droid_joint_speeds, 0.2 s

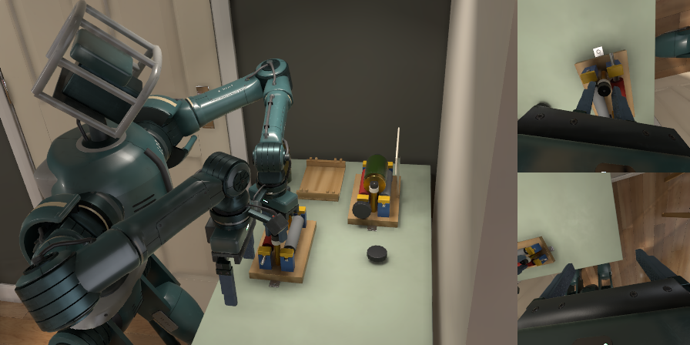R joints 133 51 -108 117 -60 93 -117, 363 -201 270, 0 -1 -100, 0 -100 1, 110. L joints 104 38 -104 124 96 -79 -34, 349 112 113, -1 0 -100, -89 47 1, 31. Torso joints 383. Base. Camera 635 -919 957, -25 81 -53, 97 23 -9

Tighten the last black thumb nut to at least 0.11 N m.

[0.00, 0.00, 0.00, -0.01, 0.00, 0.00, 0.00, 0.00, 0.07, 0.00, -0.08, 0.00, 0.03, 0.07, 2.05, 0.72, 0.000, 0.000, 0.000, 0.00]
